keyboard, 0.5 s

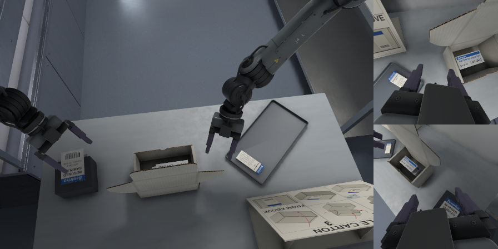R -321 729 271, 55 77 -33, -52 0 -86, 94. L 108 806 309, -19 79 -58, -95 0 30, 63. Base. Camera 1792, 0 89 45, 100 0 0

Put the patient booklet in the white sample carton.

L> d53 f25 w12 q31
